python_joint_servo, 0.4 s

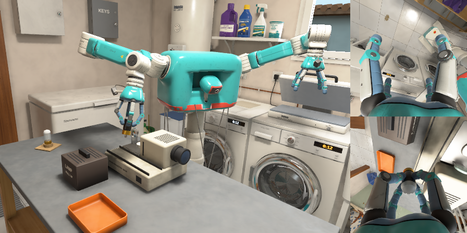R joints 66 105 -67 120 83 -76 -45, 393 -510 215, 24 -24 -94, 20 96 -20, 21, tips 0 -17 122, 17 0 122, 0 18 122, -17 0 122. L joints 106 53 -83 76 -68 96 -44, 521 216 337, 0 0 -100, 0 -100 0, 126, tips 0 73 123, 73 0 123, 0 -73 123, -73 0 123. Torso joints 508. Base. Camera 1220 -738 499, -86 43 -29, 43 90 5
right.servo_j([1.145, 1.828, -1.173, 2.087, 1.448, -1.321, -0.788])
right.gripper.move(0.021)
right.move_thumb(0.000, -0.017, 0.122)
right.move_index(0.017, 0.000, 0.122)
right.move_middle(0.000, 0.018, 0.122)
right.move_ring(-0.017, 0.000, 0.122)
left.servo_j([1.857, 0.920, -1.457, 1.330, -1.190, 1.677, -0.772])
left.gripper.move(0.126)
left.move_thumb(0.000, 0.073, 0.123)
left.move_index(0.073, 0.000, 0.123)
left.move_middle(0.000, -0.073, 0.123)
left.move_ring(-0.073, 0.000, 0.123)
torso.move(0.508)
base.move(0.000, 0.000, 0.000)

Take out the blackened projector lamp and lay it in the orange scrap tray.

right.servo_j([1.090, 1.674, -1.242, 1.808, 1.234, -1.142, -0.968])
right.gripper.move(0.007)
right.move_thumb(0.000, 0.013, 0.100)
right.move_index(-0.022, 0.000, 0.086)
right.move_middle(0.000, -0.022, 0.085)
right.move_ring(0.021, 0.000, 0.086)
left.servo_j([1.856, 0.919, -1.457, 1.329, -1.190, 1.677, -0.772])
